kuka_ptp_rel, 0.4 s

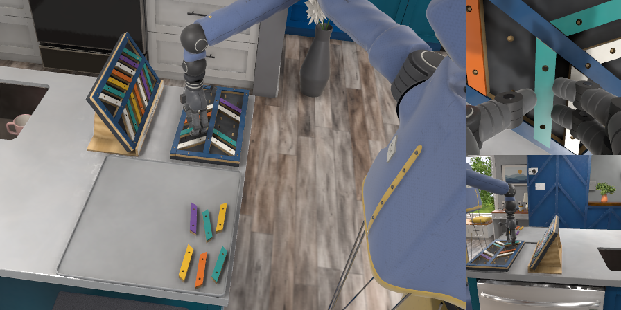R joints 100 62 -118 101 -72 1 4, 704 -512 983, -1 -1 -100, -56 83 0, 14, tips 0 -18 176, 15 18 178, -15 19 178. Torso joints 844. Base. Camera 483 885 2149, 4 -74 -67, -99 -11 6

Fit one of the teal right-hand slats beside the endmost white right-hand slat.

PTP_REL {A1 -0.31, A2 -0.25, A3 0.03, A4 -0.27, A5 0.22, A6 -0.05, A7 -0.01}
GRIP(0.0)
